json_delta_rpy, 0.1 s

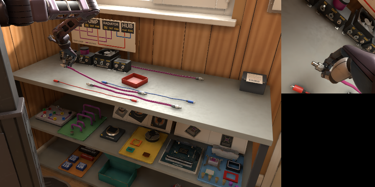R 441 -305 76, -23 30 -93, 57 -73 -38, 8, tips 11 27 104, 20 47 106, 6 49 105, -8 35 47, -18 35 43. Base. Camera -896 -276 592, 83 -30 -48, -33 -94 2

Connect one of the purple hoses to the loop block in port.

{"arm": {"rotation": {"roll": 0.3, "pitch": 0.2, "yaw": -1.7}, "grip": 0.00, "thumb": {"thumb_x": 0.0, "thumb_y": 1.0, "thumb_z": -1.0}, "middle": {"middle_x": -0.4, "middle_y": -1.2, "middle_z": -1.3}}}
